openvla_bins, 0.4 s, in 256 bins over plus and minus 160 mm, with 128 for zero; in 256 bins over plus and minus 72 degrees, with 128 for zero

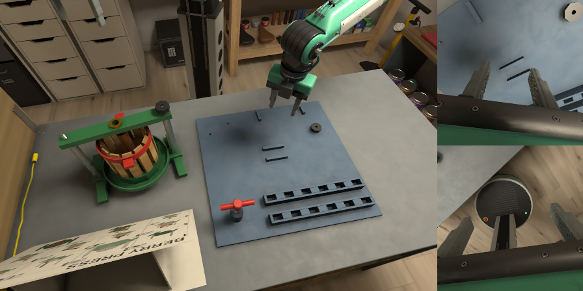R -371 -346 673, 2 56 83, -95 -24 18, 110. L 185 -110 716, 1 56 83, 87 40 -28, 54. Base. Camera 684, -2 -56 -83

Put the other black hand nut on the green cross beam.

128 128 128 128 128 128 255 176 133 153 127 86 65 126 128 128 128
